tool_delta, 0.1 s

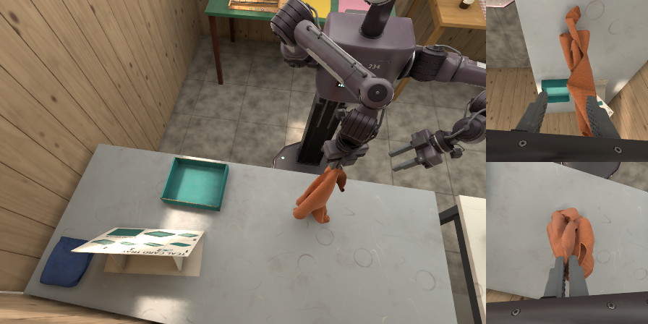R 264 738 383, 0 100 0, 98 0 18, 5. L 479 786 419, -62 78 -2, -16 -15 -98, 50. Base. Camera 1231, -2 88 47, 100 3 0

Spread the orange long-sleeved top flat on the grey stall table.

R500500499500500490495 L498500508501495499500 B500500500
